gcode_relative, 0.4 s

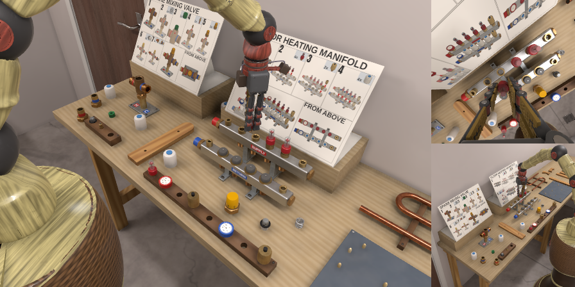R 553 -357 188, -1 1 -100, -82 -57 0, 25. Base. Camera -201 -558 760, 70 29 -65, 38 -92 0

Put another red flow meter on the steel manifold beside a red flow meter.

G91 G1 X4.7 Y-3.0 Z-4.3 A0.1 B-0.1 C6.2 S0.0
